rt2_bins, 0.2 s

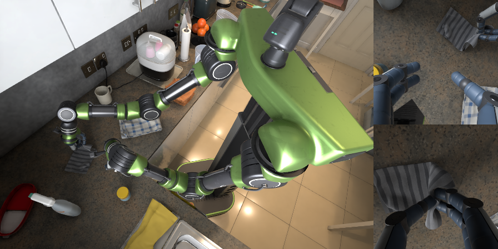R 748 -166 993, 1 -14 -99, -37 -92 13, 0, tips 0 -7 145, 12 6 147, -12 6 147. L 593 -21 1082, 40 -14 -91, 13 -97 21, 50, tips 0 34 145, 12 -33 146, -12 -33 147. Base. Camera 381 358 1903, -18 -51 -84, -97 21 9

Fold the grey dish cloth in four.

0 132 138 127 120 125 129 255 128 128 128 128 128 128 128 128 128 128 128 128 128 128 128 155 128 128 128 128 128 128 128 128 128 128 128 128
